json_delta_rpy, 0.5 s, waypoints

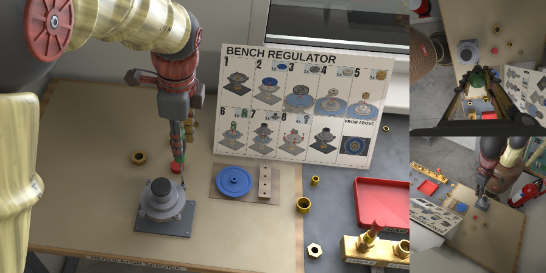R 481 -98 260, 1 0 -100, 99 -12 1, 30. Camera -37 -179 950, 61 4 -79, 7 -100 1

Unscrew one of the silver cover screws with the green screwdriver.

{"arm": {"position": {"x": 0.8, "y": 0.3, "z": -1.7}, "rotation": {"roll": -0.2, "pitch": 0.2, "yaw": 70.4}, "grip": 0.16}}
